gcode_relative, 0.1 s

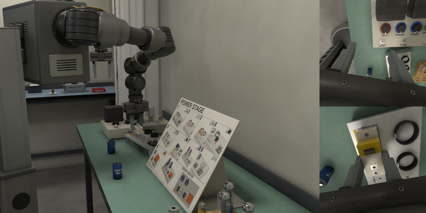R 463 14 88, 2 0 -100, 98 -18 2, 33. L 438 271 312, 0 0 -100, 82 -57 0, 60. Base. Camera -441 -1248 490, 63 76 -19, 77 -64 -1

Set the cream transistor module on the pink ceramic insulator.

T1 G91 G1 X0.3 Y-0.5 Z-2.3 A0.0 B0.0 C0.0 S0.0
